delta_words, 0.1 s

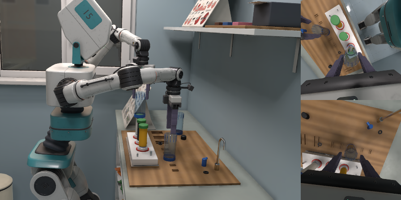R 118 457 1467, 0 100 0, 18 0 -98, 72. L -35 346 1640, 0 100 -1, -98 0 18, 57. Base. Camera 619, 1 22 98, 100 -5 0

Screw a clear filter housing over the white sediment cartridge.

R right 0 L down 33 ccw 13 close 8 B500500500
